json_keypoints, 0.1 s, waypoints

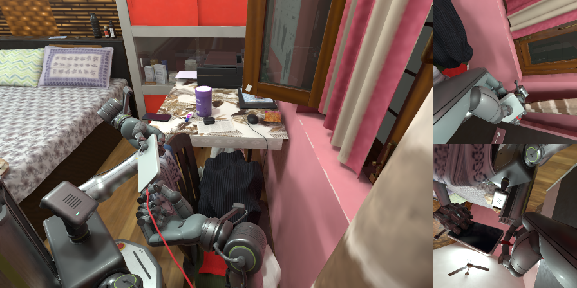R 205 -345 1037, -20 75 63, -50 47 -72, 0, tips 21 47 126, 23 70 129, 7 53 75, -12 51 67, -26 49 61. L 285 -221 1041, -42 -90 13, -73 42 54, 5, tips 18 -41 148, 26 -65 149, 5 -62 150, -15 -59 144, -32 -61 130. Camera 72 -736 1400, 55 63 -55, 75 -66 0
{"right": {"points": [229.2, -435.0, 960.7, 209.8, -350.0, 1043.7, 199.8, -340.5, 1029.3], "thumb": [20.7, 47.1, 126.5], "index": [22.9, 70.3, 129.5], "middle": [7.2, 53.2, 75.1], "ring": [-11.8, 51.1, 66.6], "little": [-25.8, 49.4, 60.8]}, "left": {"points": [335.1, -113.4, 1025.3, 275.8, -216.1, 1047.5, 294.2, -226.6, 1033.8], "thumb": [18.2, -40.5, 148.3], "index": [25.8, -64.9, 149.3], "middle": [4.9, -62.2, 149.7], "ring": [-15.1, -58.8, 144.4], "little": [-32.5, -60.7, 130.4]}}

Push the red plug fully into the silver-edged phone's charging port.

{"right": {"points": [228.6, -433.7, 959.5, 209.5, -348.7, 1042.7, 199.0, -338.9, 1027.7], "thumb": [23.8, 64.4, 116.4], "index": [25.3, 51.5, 117.9], "middle": [7.2, 52.7, 75.3], "ring": [-12.0, 51.4, 66.2], "little": [-25.0, 49.0, 61.6]}, "left": {"points": [334.6, -113.5, 1026.3, 277.0, -217.4, 1046.0, 291.6, -225.6, 1035.0], "thumb": [22.2, -62.4, 140.4], "index": [24.2, -50.0, 143.1], "middle": [4.7, -58.0, 147.4], "ring": [-14.9, -57.5, 143.9], "little": [-33.2, -61.5, 130.4]}}
